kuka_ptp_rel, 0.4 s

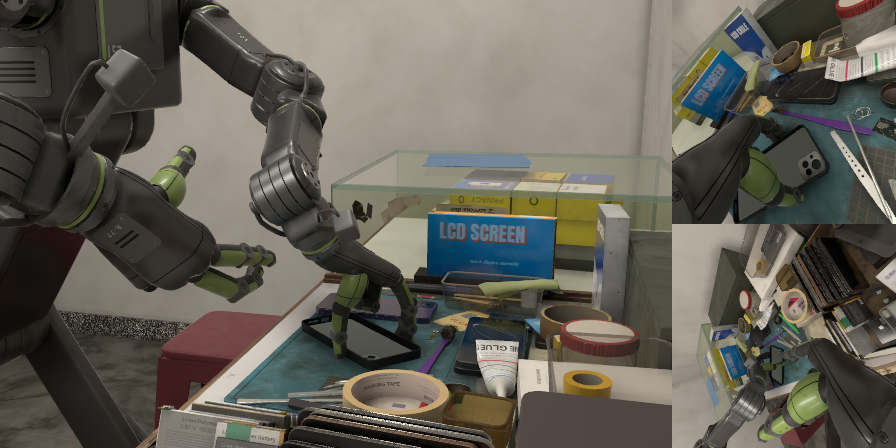R joints -10 72 2 88 134 -68 52, 405 -363 223, 0 100 0, 58 0 -82, 96, tips 15 -12 123, 23 102 125, 6 105 125, -10 40 66, -21 39 60. L joints 61 -20 -99 48 -144 94 -55, 473 -106 17, 0 0 -100, -68 -74 0, 75, tips 15 -3 125, 24 -93 125, 6 -93 125, -9 -40 59, -21 -39 53. Torso joints 449. Base. Camera 694 -947 349, -29 93 -21, 95 30 -1

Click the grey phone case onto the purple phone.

R: PTP_REL {A1 0.26, A2 -0.07, A3 -0.40, A4 1.34, A5 -0.47, A6 1.09, A7 0.99}
R: SET_thumb({thumb_x -0.1, thumb_y 0.9, thumb_z -0.2})
R: SET_middle({middle_x 0.9, middle_y -0.2, middle_z 0.1})
L: PTP_REL {A1 0.88, A2 0.51, A3 0.38, A4 1.67, A5 0.52, A6 1.15, A7 0.18}
L: GRIP(60.5)
L: SET_ring({ring_x -0.9, ring_y -1.6, ring_z -2.1})
L: SET_little({little_x -0.3, little_y -0.9, little_z -1.0})
